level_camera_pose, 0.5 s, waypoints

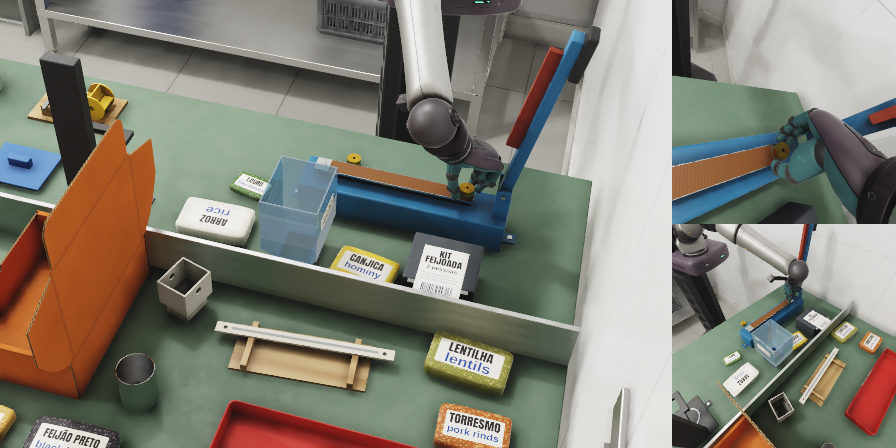R 271 1133 1220, 1 100 1, 83 -1 55, 30, tips 15 24 124, 24 68 125, 7 69 126, -10 42 57, -22 41 52. Base. Camera 2055, 3 71 70, 100 -4 0
R568783555501600501583499555030t500500500i500500500m500500500r500500500l500500500 B500500500

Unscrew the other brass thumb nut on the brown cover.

R568783555501600499584498446030m500499500r500499508l501499506
